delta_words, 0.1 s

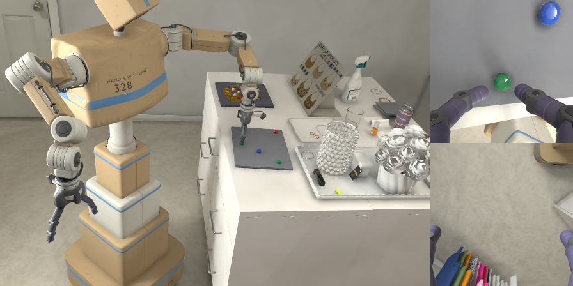R -325 895 853, 0 100 0, 62 0 79, 126, tips 0 -74 146, 0 74 147. L 219 1022 1565, 0 100 0, -6 0 -100, 28, tips 0 23 146, 0 -22 146. Base. Camera 1071, 5 56 83, 100 -9 0

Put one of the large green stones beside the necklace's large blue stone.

R right 0 L down 5 open 1t500500500i500500500 B500500500
